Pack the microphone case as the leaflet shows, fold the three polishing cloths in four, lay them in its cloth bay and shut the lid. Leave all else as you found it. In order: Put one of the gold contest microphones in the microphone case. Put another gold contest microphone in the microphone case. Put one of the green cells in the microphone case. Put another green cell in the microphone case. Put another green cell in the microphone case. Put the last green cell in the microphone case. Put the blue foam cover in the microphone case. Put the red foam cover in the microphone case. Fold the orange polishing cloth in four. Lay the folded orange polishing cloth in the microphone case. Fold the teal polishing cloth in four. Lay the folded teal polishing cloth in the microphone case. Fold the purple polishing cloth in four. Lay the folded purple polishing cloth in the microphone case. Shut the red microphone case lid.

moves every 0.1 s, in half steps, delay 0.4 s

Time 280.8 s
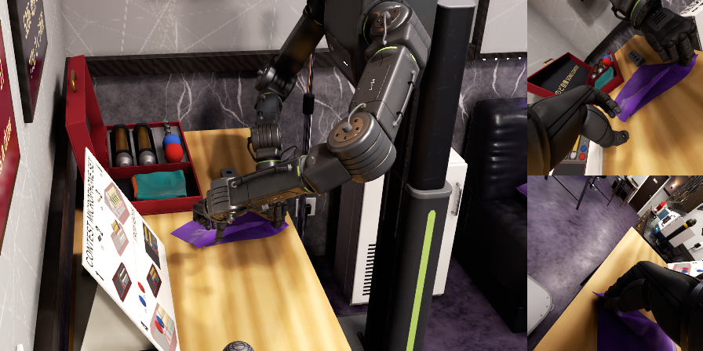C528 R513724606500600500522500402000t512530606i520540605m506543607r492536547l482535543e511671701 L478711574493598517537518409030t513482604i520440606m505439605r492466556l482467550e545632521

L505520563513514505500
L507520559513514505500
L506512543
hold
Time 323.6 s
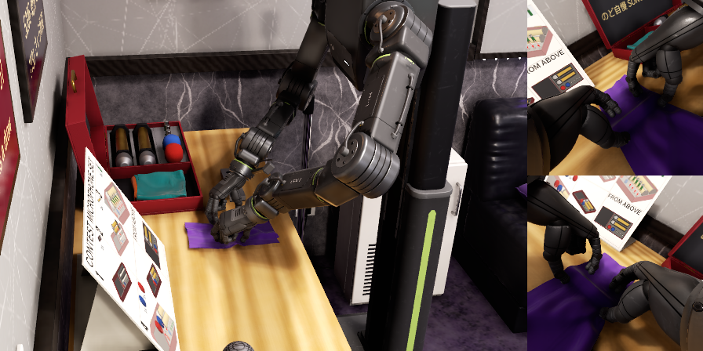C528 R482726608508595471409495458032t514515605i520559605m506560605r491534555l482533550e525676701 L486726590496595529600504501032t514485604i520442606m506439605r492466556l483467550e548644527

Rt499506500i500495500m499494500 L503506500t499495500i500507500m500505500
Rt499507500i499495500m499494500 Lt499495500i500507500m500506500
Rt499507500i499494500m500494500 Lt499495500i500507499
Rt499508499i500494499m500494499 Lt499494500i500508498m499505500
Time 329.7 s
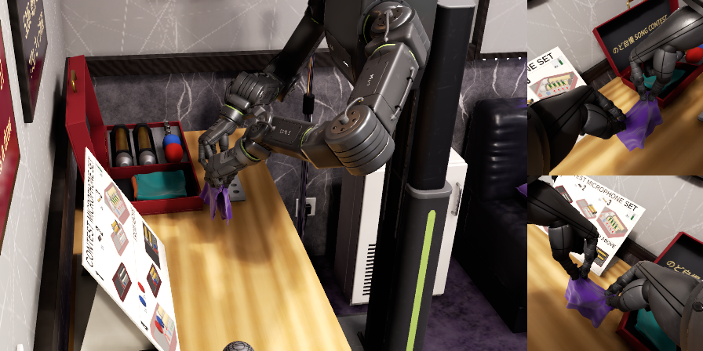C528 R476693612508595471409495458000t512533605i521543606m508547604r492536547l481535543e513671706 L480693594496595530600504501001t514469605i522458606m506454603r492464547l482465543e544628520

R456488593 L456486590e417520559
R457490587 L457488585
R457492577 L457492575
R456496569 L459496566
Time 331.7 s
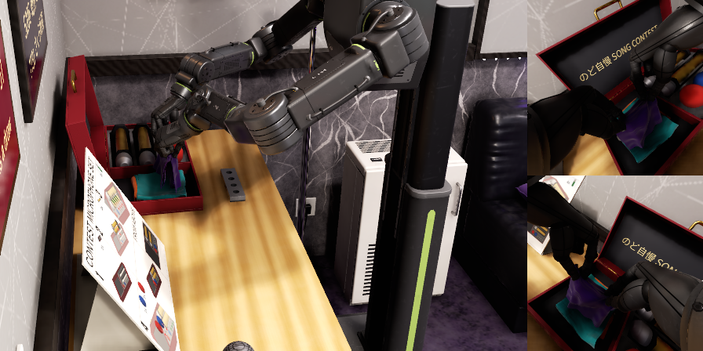C528 R441696653508595471409495458000t512533605i521543606m508547604r492536547l481535543e507655733 L445697635496595530600503501001t514469605i522458606m506454603r492464547l482465543e508639558

R470526492 L470526489
R473526493 L473526490
R473526493 L476526490
R474524494 L477524492
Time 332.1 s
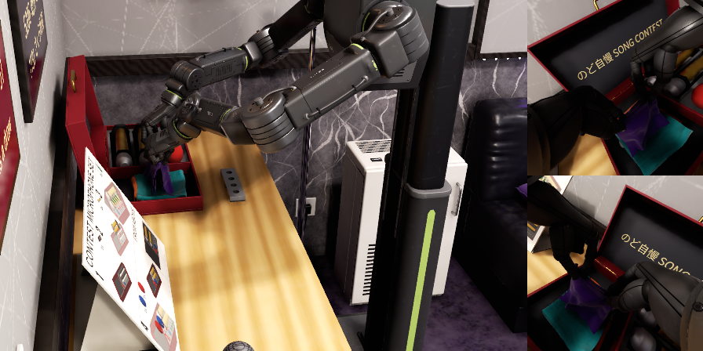C528 R435701652508595471409495458000t512533605i521543606m508547604r492536547l481535543e505656729 L439701634496595529600504501001t514469605i522458606m506454603r492464547l482465543e507640561

R482518496 L485516493
L494508495
hold
hold
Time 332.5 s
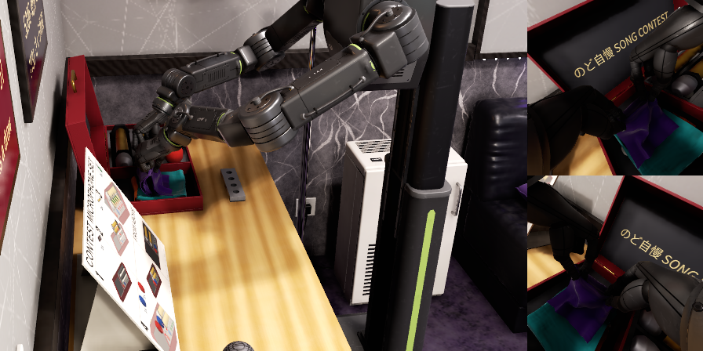C528 R429706651508595471409495458000t512533605i521543606m508547604r492536547l481535543e502657724 L434706633496595530600504501001t514469605i522458606m506454603r492464547l482465543e506641565

hold
R494486499 L494486495
R488474497 L487474495
R482466496 L480464492
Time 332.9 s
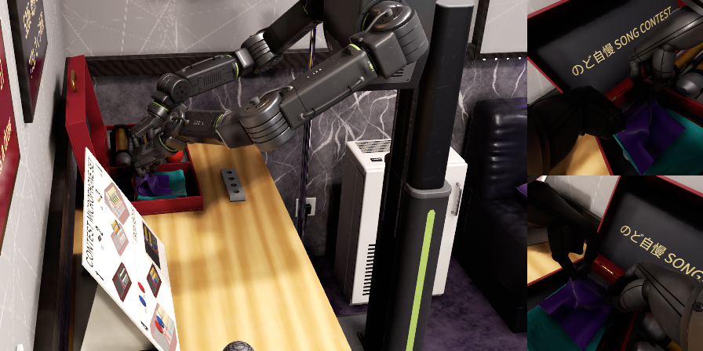C528 R427708650508595471409495458000t512533605i521543606m508547604r492536547l481535543e501657722 L432708632496595530600504501001t514469605i522458606m506454603r492464547l482465543e506642567

R480464497 L480464492e484472502
R479462495 L480462492
R478462496 L478462493
R471462494 L473462493
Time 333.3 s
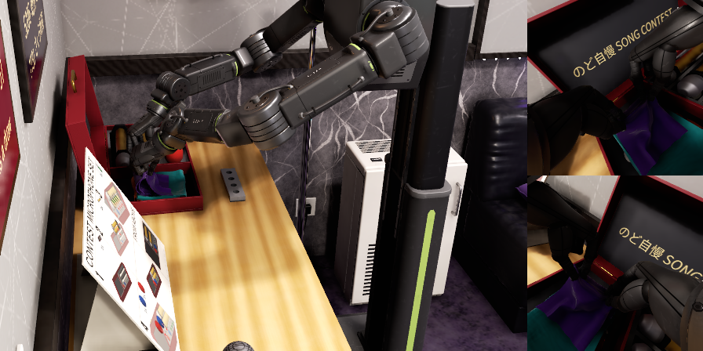C528 R426707650508595471409495459000t512533605i521543606m508547604r492536547l481535543e500656722 L431707632496595530600504501001t514469605i522458606m506454603r492464547l482465543e505641567

R465466493 L466466490
R461466491 L462466488
R461468491 L462468488
R474476494 L474476491
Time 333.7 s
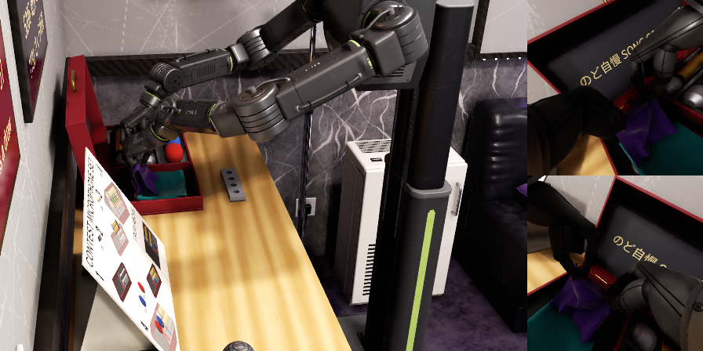C528 R422700649508595471409495458000t512533605i521543606m508547604r492536547l481535543e497654721 L426700631496595530600504501001t514469605i522458606m506454603r492464547l482465543e503636567

hold
hold
hold
hold
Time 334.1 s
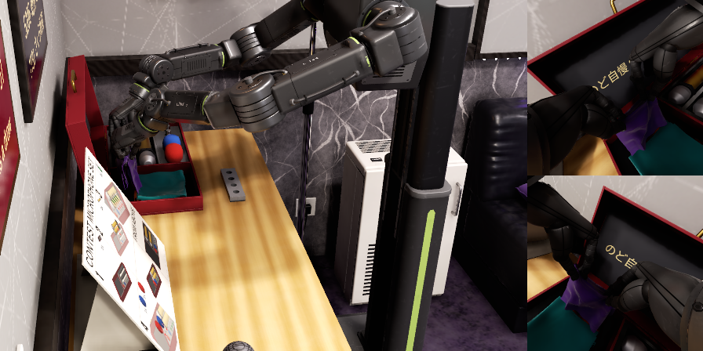C528 R415695648508595471409495458000t512533605i521543606m508547604r492536547l481535543e492651717 L420695630496595530600504501001t514469605i522458606m506454603r492464547l482465543e500632569

hold
hold
hold
hold
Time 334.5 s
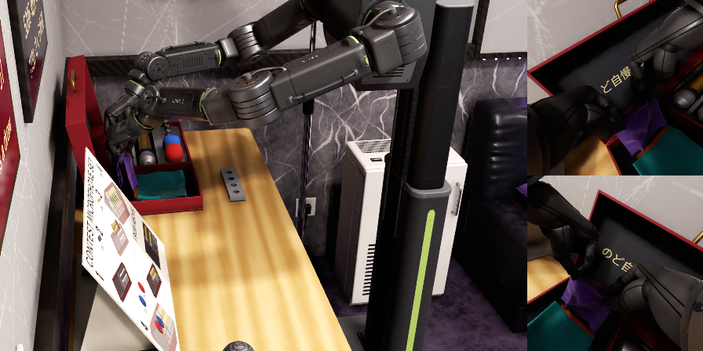C528 R414693648508595471409495458000t512533605i521543606m508547604r492536547l481535543e491650716 L418693630496595530600504501001t514469605i522458606m506454603r492464547l482465543e500631570

L503498498
hold
hold
hold
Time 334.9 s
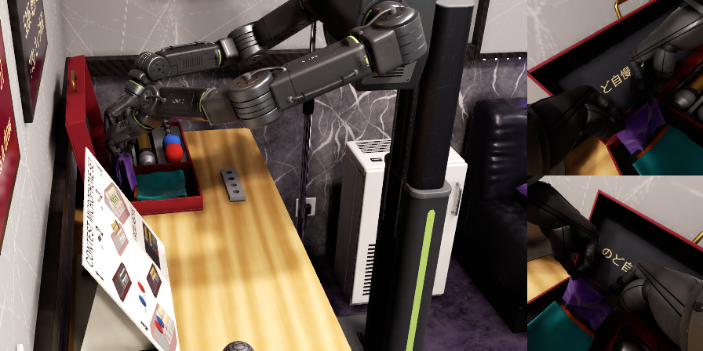C528 R414693648508595471409495458000t512533605i521543606m508547604r492536547l481535543e491650716 L418693630496595530600504501001t514469605i522458606m506454603r492464547l482465543e500631570

hold
hold
hold
hold
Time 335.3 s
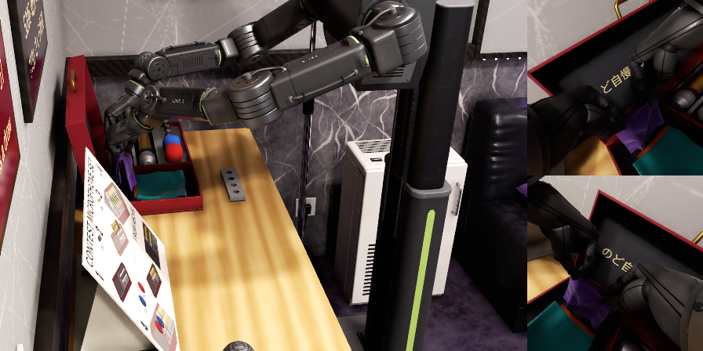C528 R414693648508595471409495458000t512533605i521543606m508547604r492536547l481535543e491650716 L418693630496595530600504501001t514469605i522458606m506454603r492464547l482465543e499631570

hold
hold
hold
hold
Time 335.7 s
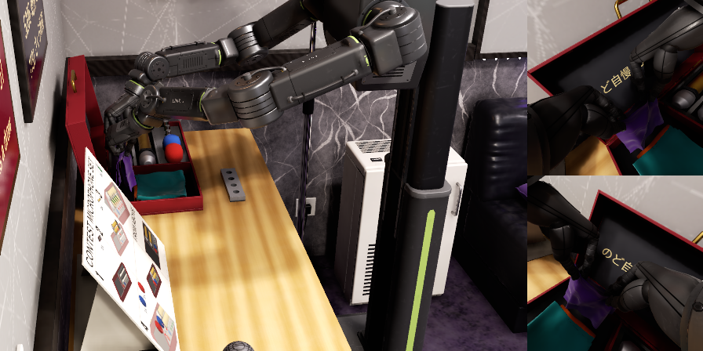C528 R414693648508595471409495458000t512533605i521543606m508547604r492536547l481535543e491650716 L418693630496595530600504501001t514469605i522458606m506454603r492464547l482465543e499631570

hold
hold
hold
hold
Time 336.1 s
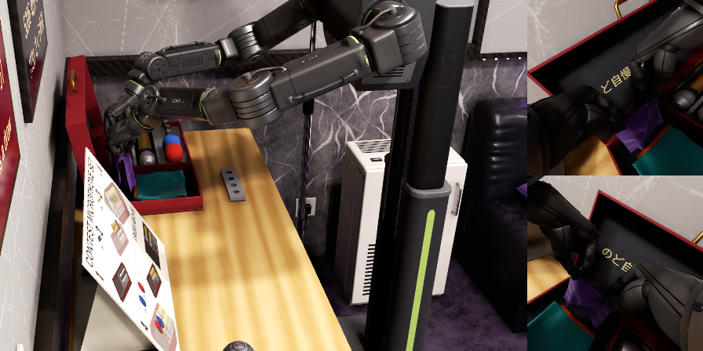C528 R414693648508595471409495458000t512533605i521543606m508547604r492536547l481535543e491650716 L418693630496595530600504501001t514469605i522458606m506454603r492464547l482465543e499631570

hold
hold
hold
hold
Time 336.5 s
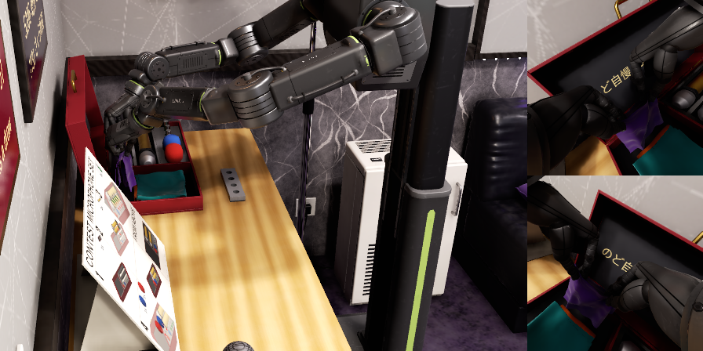C528 R414693648508595471409495458000t512533605i521543606m508547604r492536547l481535543e491650716 L418693630496595530600504501001t514469605i522458606m506454603r492464547l482465543e499631570

hold
hold
hold
R508502501 L510502497
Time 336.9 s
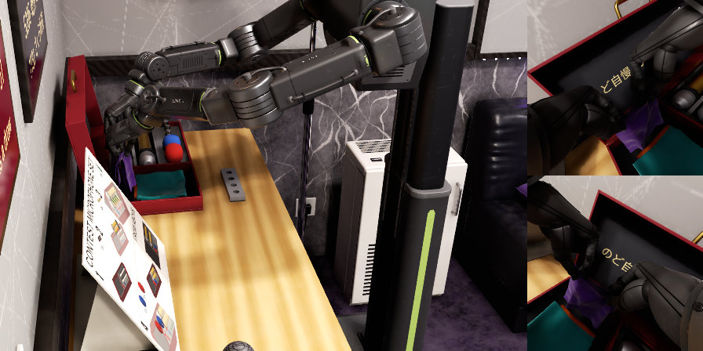C528 R414693648508595471409495458000t512533605i521543606m508547604r492536547l481535543e491650716 L418693630496595530600504501001t514469605i522458606m506454603r492464547l482465543e499631570

R517506503 L517506500
R521508505 L523508501
R523508505 L525510504
R529512506 L531514505
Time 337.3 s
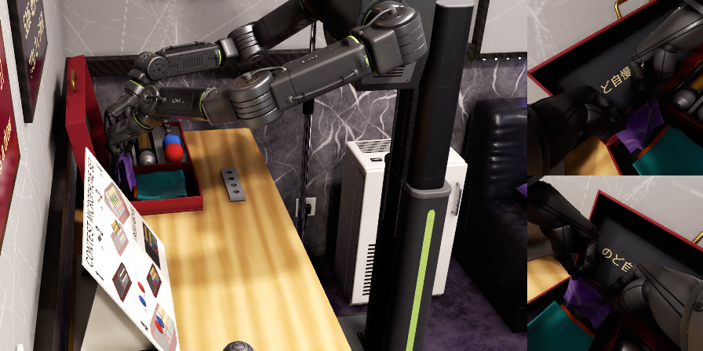C528 R414693648508595471409495458000t512533605i521543606m508547604r492536547l481535543e491650716 L418693630496595530600504501001t514469605i522458606m506454603r492464547l482465543e499631570

R535516507 L535518504
R539520509e516506523 L538520505e509512489
R539520509 L539520507e509512489
R540522511 L540520508e509510489
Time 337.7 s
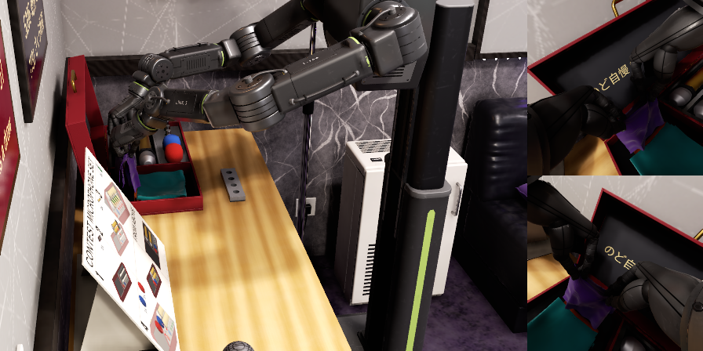C528 R416695648508595471409495458000t512533605i521543606m508547604r492536547l481535543e493652718 L421694630496595530600504501001t514469605i522458606m506454603r492464547l482465543e500633569

R539522509 L540520508e510516490
R539524509 L539524507
R537526508 L538526505
R536530509 L536528506
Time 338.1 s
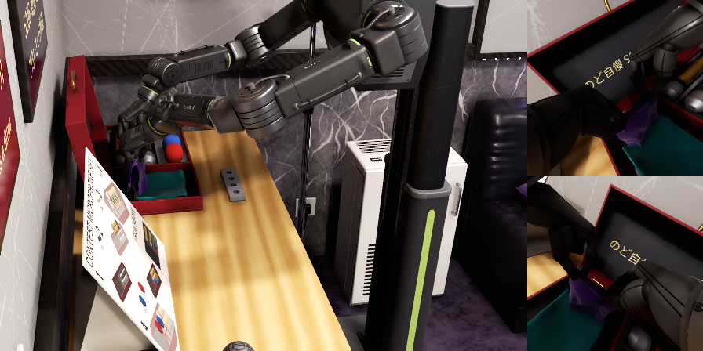C528 R422698650507595471409495459000t512533605i521543606m508547604r492536547l481535543e497653722 L426698632496595529600504501001t514469605i522458606m506454603r492464547l482465543e502635566

R535530507 L535528504
R535530507 L535530504
R536530509 L535530504
R536528509 L536530506
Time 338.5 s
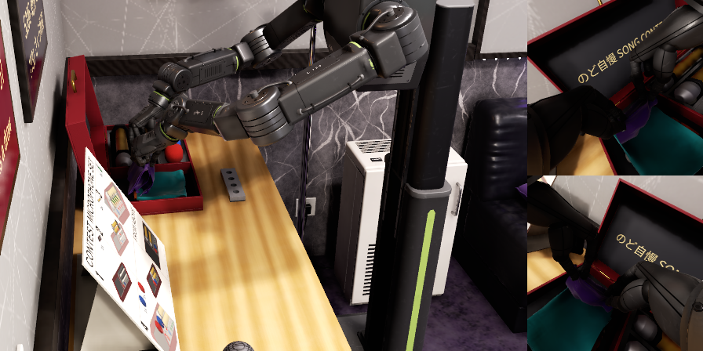C528 R428702651507595471409495459000t512533605i521543606m508547604r492536547l481535543e501655725 L433702633496595530600504501001t514469605i522458606m506454603r492464547l482465543e504638565

R536528509 L536528506
R536530509502500499500 L535528507
R533528508 L533528506
R532526507 L531524505e511514502
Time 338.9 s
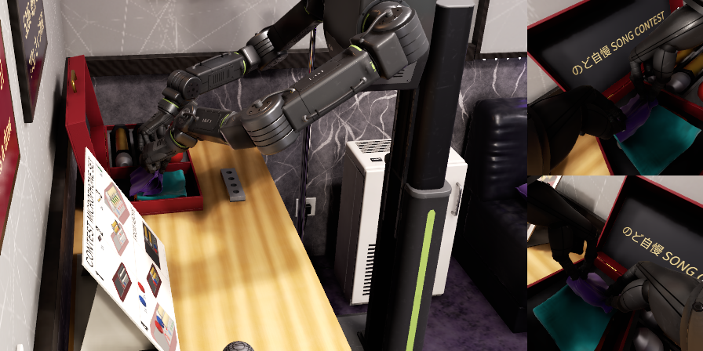C528 R434707652507595471409495459000t512533605i521543606m508547604r492536547l481535543e505657728 L438707634496595530600504501001t514469605i522458606m506454603r492464547l482465543e507642564

R529520506 L530520504e508510501
R526518506 L527518503
R526516506 L527516503
R526516506 L527516503
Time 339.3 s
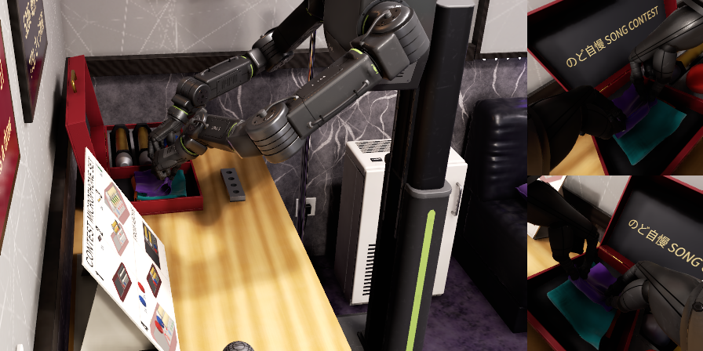C528 R440712654508596471409495459000t512533605i521543606m508547604r492536547l481535543e509659729 L444712636496595529600504501001t514469605i522458606m506454603r492464547l482465543e510647564

R523514505 L524514503
R518510504 L517510500
hold
hold
